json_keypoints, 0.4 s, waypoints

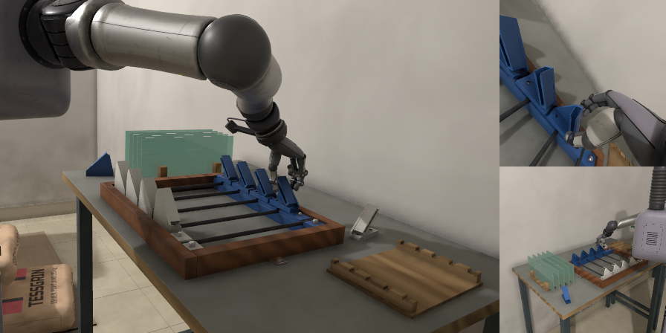R 421 -356 880, -3 -7 -100, 92 -38 0, 38, tips 12 14 104, 20 64 105, 5 64 105, -8 34 55. Base. Camera -373 -753 1113, 83 51 -22, 54 -84 7
{"arm": {"points": [424.5, -347.7, 999.5, 394.9, -344.8, 879.7, 448.0, -366.9, 879.8], "thumb": [12.0, 14.0, 104.2], "index": [19.9, 64.2, 105.1], "middle": [5.1, 64.2, 105.0], "ring": [-8.1, 34.0, 55.2]}, "base": [0.0, 0.0, 0.000]}

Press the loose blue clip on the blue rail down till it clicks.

{"arm": {"points": [416.0, -370.8, 1000.2, 393.0, -350.9, 880.6, 446.4, -373.1, 880.6], "thumb": [12.1, 13.8, 104.2], "middle": [5.1, 64.3, 105.0], "ring": [-8.1, 34.0, 55.0]}}
